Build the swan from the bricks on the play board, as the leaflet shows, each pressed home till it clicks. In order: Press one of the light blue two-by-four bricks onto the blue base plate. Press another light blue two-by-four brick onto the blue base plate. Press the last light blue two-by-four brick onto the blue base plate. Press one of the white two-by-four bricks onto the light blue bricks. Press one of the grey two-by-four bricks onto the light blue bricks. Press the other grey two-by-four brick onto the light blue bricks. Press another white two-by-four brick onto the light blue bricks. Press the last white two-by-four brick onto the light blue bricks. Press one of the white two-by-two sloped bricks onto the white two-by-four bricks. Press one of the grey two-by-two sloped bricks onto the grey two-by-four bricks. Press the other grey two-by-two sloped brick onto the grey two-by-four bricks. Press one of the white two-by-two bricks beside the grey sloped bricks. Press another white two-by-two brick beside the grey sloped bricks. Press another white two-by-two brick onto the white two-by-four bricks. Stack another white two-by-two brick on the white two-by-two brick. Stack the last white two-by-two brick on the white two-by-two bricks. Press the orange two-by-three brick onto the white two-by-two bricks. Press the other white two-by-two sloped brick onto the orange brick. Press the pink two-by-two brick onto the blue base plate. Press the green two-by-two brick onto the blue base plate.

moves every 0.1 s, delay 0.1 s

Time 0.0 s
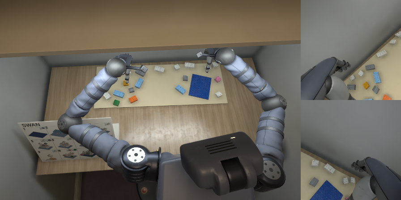C568 R581715389500600500509500600096t515488623i521606624m504606625r487607622l472604602e640694319 L478702367500600500491500400096t515512623i521394624m504394625r487393622l472396602e420693299

hold
R500497500 L500497500
R500490500e500490500 L500490500e500491500
R500482500e500482500 L500482500e500481500
R500478499e500479500 L500478499e500478500
R500481499e500481500 L500481499e500480499
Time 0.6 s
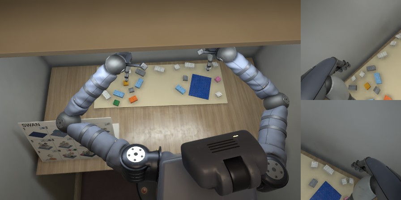C568 R581710390500600500509500600096t515488623i521606624m504606625r487607622l472604602e640689319 L478697367500600500491500400096t515512623i521394624m504394625r487393622l472396602e420689299

R500487500e500486499 L500487500e499486499
hold
L500500500
hold
hold
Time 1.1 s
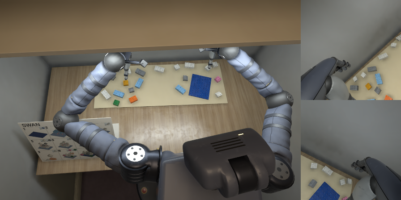C568 R581705390500600500509500600096t515488623i521606624m504606625r487607622l472604602e640684319 L477692367500600500491500400096t515512623i521394624m504394625r487393622l472396602e420683298

hold
B500500501
B500500508
B500500518
B500500529
R498499500 B500500538
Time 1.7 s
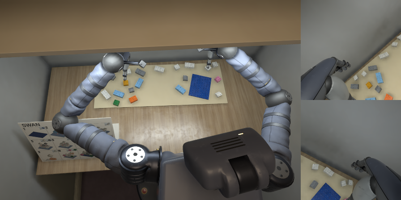C568 R578705390500600500506500600096t515488623i521606624m504606625r487607622l472604602e638684321 L475692365500600500494500400096t515512623i521394624m504394625r487393622l472396602e419683296

L498500499 B500500547
R498499500 L498500499 B500500556
B500500563
R499500500 B500500568
R499500500 L499500500 B500500573
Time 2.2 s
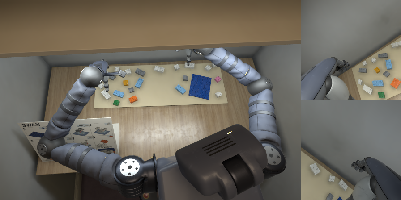C568 R547705394500600500488500599096t515488623i521606624m504606625r487607622l472604602e620684337 L451692350500600500513500401096t515512623i521394624m504394625r487393622l472396602e409683270

B500500577
B500500579
B500500579
L500499499 B500500578
B500500576
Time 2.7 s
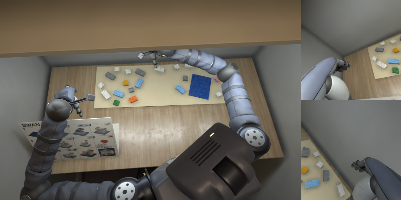C568 R501705388500600500460500591096t515488623i521606624m504606625r487607622l472604602e587684355 L422692318500600500540500409096t515512623i521394624m504394625r487393622l472396602e405683230

B500500573
B500500569
B500500562
B500500555
B500500546
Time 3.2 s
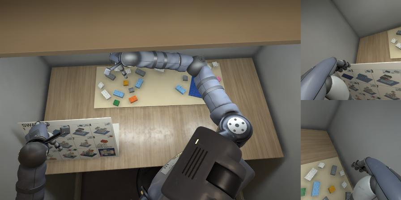C568 R462705371500600500437500577096t515488623i521606624m504606625r487607622l472604602e554684362 L404692282500600500563500423096t515512623i521394624m504394625r487393622l472396602e411683193

L502500500 B500500538
R502500499 B500500528
B500500518
R502500499 L502499500
hold
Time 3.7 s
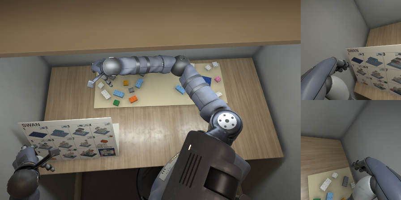C568 R445705359500600500427500568096t515488623i521606624m504606625r487607622l472604602e537684362 L399692263500600500573500432096t515512623i521394624m504394625r487393622l472396602e418683176

hold
hold
hold
hold
E494500
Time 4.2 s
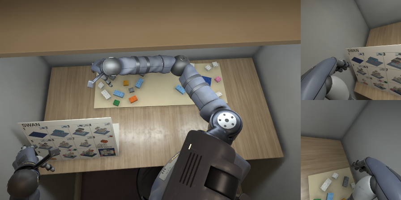C568 R445705359500600500427500568096t515488623i521606624m504606625r487607622l472604602e537684362 L399692264500600500573500432096t515512623i521394624m504394625r487393622l472396602e418683176

E475499
E445497
E411495
E382494
E363494
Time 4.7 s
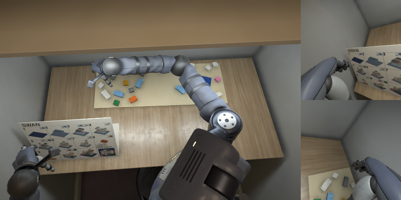C568 R445705359500600500427500568096t515488623i521606624m504606625r487607622l472604602e537684362 L399692264500600500573500432096t515512623i521394624m504394625r487393622l472396602e418683176

E355493
E360493
E377494
E405496
E441497
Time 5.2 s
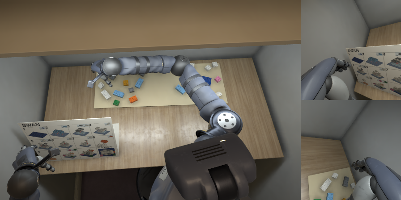C568 R445705359500600500427500568096t515488623i521606624m504606625r487607622l472604602e537684362 L399692264500600500573500432096t515512623i521394624m504394625r487393622l472396602e418683176

hold
hold
hold
hold
hold
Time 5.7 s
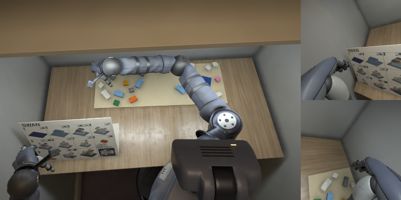C568 R445705359500600500427500568096t515488623i521606624m504606625r487607622l472604602e537684362 L399692264500600500573500432096t515512623i521394624m504394625r487393622l472396602e418683176

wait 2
Ri499500500m500496500
Ri497500500m500476497r500484501l500495502
Ri496500500m501450480r500456492l502471507
Ri496500500m502447456r502439465l506443491
Ri497500500m502468458r503455448l507443463
Rm501489476l504470455
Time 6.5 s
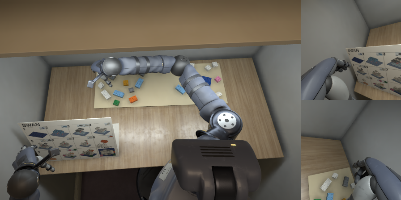C568 R445705359500600500427500568074t515488623i516605624m505548592r489548599l476555602e537684362 L399692264500600500573500432096t515512623i521394624m504394625r487393622l472396602e418683176

Rl500494469
Rm500499495l500500491
Rt500502501i500498501r500501496l501500496
R506502504t500510501i500490501
R512505510t500512501
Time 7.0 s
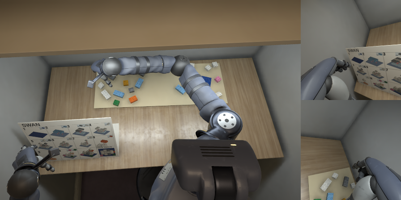C568 R446705359500600500427500568069t515489623i515602625m506544575r490540568l479538561e537684362 L399692264500600500573500432096t515512623i521394624m504394625r487393622l472396602e418683176

R515515513t500510503i500492502m500500499r500500498l500501498
R516528512t500498501i499500500r500500499l500500499
R514540511t500497499i500500499
R510548508
R506552505503495498500t500500499
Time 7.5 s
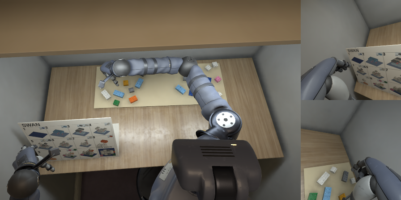C568 R453719365500600500427500568057t515496625i515594626m506544574r490540566l479539559e547689365 L399692264500600500573500432096t515512623i521394624m504394625r487393622l472396602e418683176

R504553503506489495500t500503499e510520496
R503553502508485494500t500512501i500487501m500500499r500500499e507521494
R502553500509484494500t500502500i499500500m500500501r500500501e505518494
R501548499509485495500i500503500m500500501r500500501
R501541499508487497500
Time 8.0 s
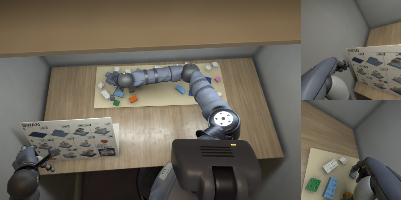C568 R456748367508599513413501550049t515502625i515590626m506544574r490540566l479539559e553700362 L399692264500600500573500432096t515512623i521394624m504394625r487393622l472396602e418683176

R501531499506490498500
R500522499504493499500
R500512500502496499500
R500504500
R500500500
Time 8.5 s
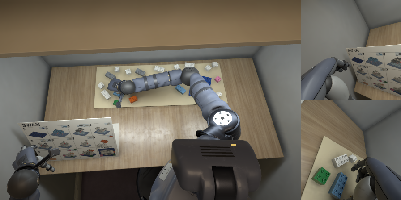C568 R456761367509597523407500537054t515500624i515593626m506544574r490540566l479539559e553704360 L399692264500600500573500432096t515512623i521394624m504394625r487393622l472396602e418683176

hold
hold
R501505500
R501513498t500502500i500498500
R500516498t500505500i500496500
R500515499i500496500
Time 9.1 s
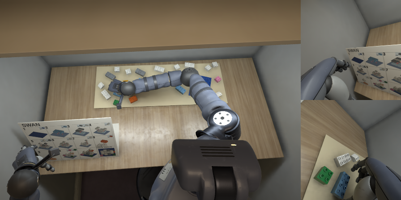C568 R456765366510597523407501537052t515501624i515592626m506544574r490540566l479539559e553705360 L399692264500600500573500432096t515512623i521394624m504394625r487393622l472396602e418683176

R500512500t500505500i500496500
R500509500t500505500i500496500
Rt500505500i500496500
Rt500504500i500495500
R500500500t500504500i500495500
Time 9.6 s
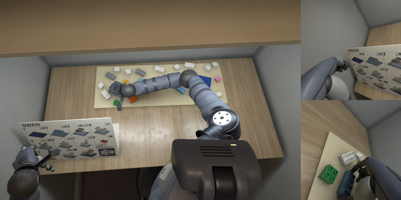C568 R456769366509597523407500537041t516508624i515586626m506544574r490540566l479539559e553708358 L399692264500600500573500432096t515512623i521394624m504394625r487393622l472396602e418683176

Rt500502500i500497500
Rt500514499i500487499m500500498r500500498l500501499
R502493500500501500500t501526497i502475497m500500497r500500497l501500497
R504484501500503500500t502531495i503470495m500500497r500500497l501500497
R513479506501507501500m500500497r500500497l501500497
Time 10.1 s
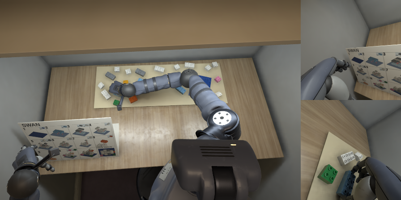C568 R456767366510597523408500538038t515510624i515583625m506544572r490540564l479539557e553707359 L399692264500600500573500432096t515512623i521394624m504394625r487393622l472396602e418683176

R526480510500510500500t502532494i503469494m500500497r500500497
R539486515500513500500m500500497r500500497l500500498
R546493520500515500500m500500497r500500497l500500498
R550498522500515500500
R550500522500515499500m500500497r500501497l500501498
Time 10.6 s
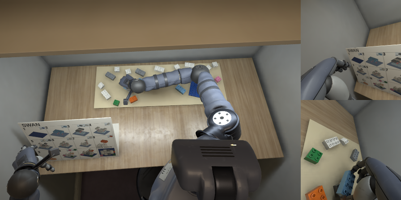C568 R475760373514597520418499558038t515511625i516583626m506544567r491540560l479539554e566703363 L399692264500600500573500432096t515512623i521394624m504394625r487393622l472396602e418683176

R550500522500516499500
R550500521500516500500t504532494m500500497
R551500519500516500500m500501498r499501499l500501499
R552500518499516499500
R552500516500516499500
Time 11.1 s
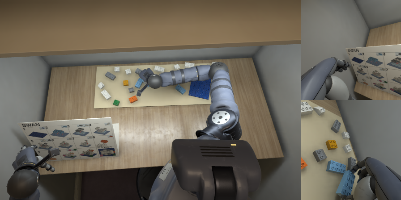C568 R503760384519597515439499579038t516511625i516583626m506544564r490541557l479541551e587698363 L399692264500600500573500432096t515512623i521394624m504394625r487393622l472396602e418683176

R553500513500516500500m500501499r500501499l500501499
R554500509500516500500
R554500506500516500500
R554500503500516499500
R555500501499516499500
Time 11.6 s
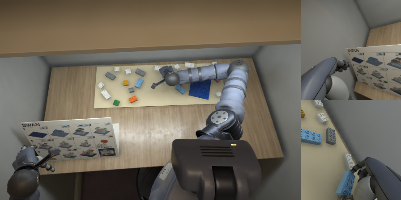C568 R533760388522597509466499594038t516511625i516583626m506546563r490542556l478542550e606689359 L399692264500600500573500432096t515512623i521394624m504394625r487393622l472396602e418683176

R555500498499516500500
R554500496500516500500
R554500494500516499500
R554500494500516499500
R554501494500515500500
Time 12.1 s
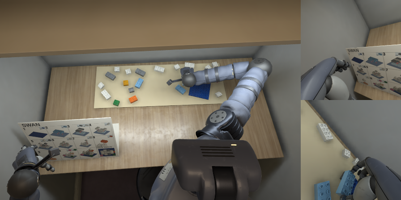C568 R563760386524597501495500600038t516511625i516583626m506546562r490542556l478542550e621675353 L399692264500600500573500432096t515512623i521394624m504394625r487393622l472396602e418683176

R554501494500515500500
R549502495499514500500
R542504498499512499500
R530508500500509499500
R517511500500507500500
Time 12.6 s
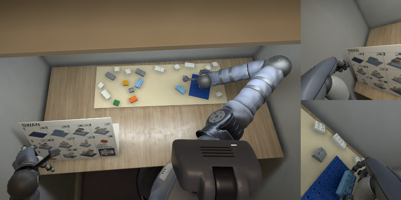C568 R589762382524597495521500598038t516511625i516583626m506546562r490542556l478542550e629660345 L399692263500600500573500432096t515512623i521394624m504394625r487393622l472396602e418683176

R508509500
hold
R500500500
R500499500
hold
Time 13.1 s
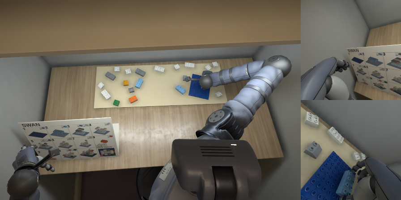C568 R592765382524597494525500597038t516511625i516583626m506546562r490542556l478542550e629660346 L399692264500600500573500432096t515512623i521394624m504394625r487393622l472396602e418683176

hold
R499501502500501500500
R499502504
R499503503
R499505501
R500505500
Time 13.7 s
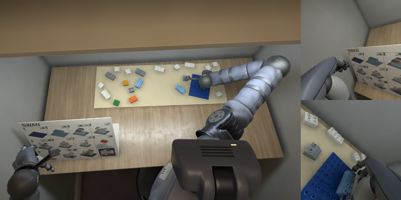C568 R592765384524597493526500597038t516511625i516583626m506546562r490542556l478542550e629661346 L399692264500600500573500432096t515512623i521394624m504394625r487393622l472396602e418683176

R500504500
R500504500
R500504500
R501505500
R501506499499500500500
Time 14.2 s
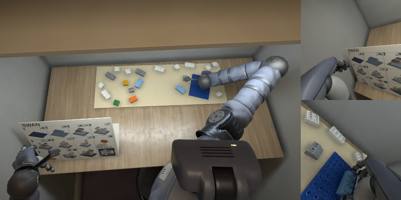C568 R591767384524597494526500597038t515511625i516583626m506546562r490542556l478542550e628663347 L399692263500600500573500432096t515512623i521394624m504394625r487393622l472396602e418683176

R501506499
hold
hold
R501508499t505539490i504462490r500501500
R501509499t505541489i504460489
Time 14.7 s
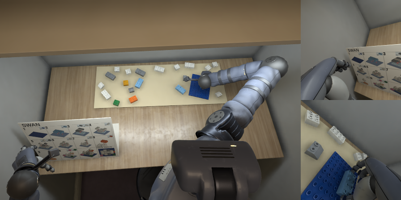C568 R591767384524597493526500597038t515511625i516583626m506546562r490542556l478542550e628663347 L399692263500600500573500432096t515512623i521394624m504394625r487393622l472396602e418683176

R502511499498500501500
R501512499
R498511499500499500500
R496509499501499499500t503541489
R502509498
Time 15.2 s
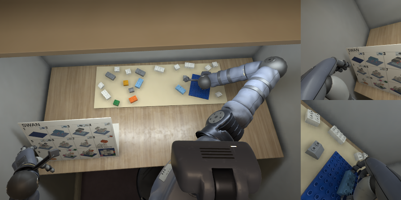C568 R591768383524597494526499597038t514511624i516583625m506546562r490543556l478542550e628664347 L399692263500600500573500432096t515512623i521394624m504394625r487393622l472396602e418683176

R507509497
R503509499497500501500
R497509501495500501500
R501509499495499501500
R507509498
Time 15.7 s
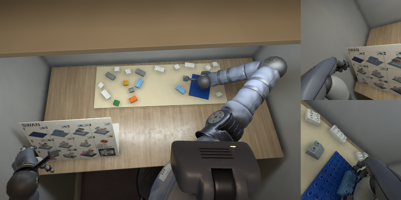C568 R591768384523597491527502596038t514511624i515583625m506546562r490543556l478542550e628663347 L399692263500600500573500432096t515512623i521394624m504394625r487393622l472396602e418683176

R505509498499499500500
R501509498500500499500
hold
R501509499499500500500
hold
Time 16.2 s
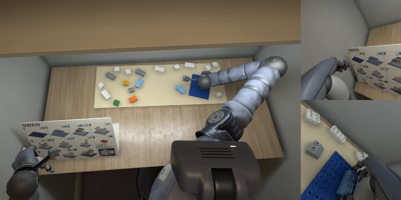C568 R591768384523597493526501596038t515511624i516582625m506546562r490543556l478542550e628663347 L399692263500600500573500432096t515512623i521394624m504394625r487393622l472396602e418683176

hold
R501506499499499500500
R501503499t502532494i502469494
R500501500500500500500t500511499i500489499
R500500500t500499500i500501500
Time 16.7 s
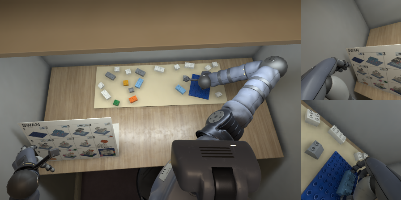C568 R591768384523597493526501597038t515511624i516583625m506546562r490543556l478542550e628663347 L399692263500600500573500432096t515512623i521394624m504394625r487393622l472396602e418683176

R500500500t500498500i501502500
R500499500500499500500t500498500i501503500
Rt500497500i500504500
R500498500t500492500i499508500m500499505r500498503l500498504
R500491500t500494500i499505500m500499506r500497504l500499503
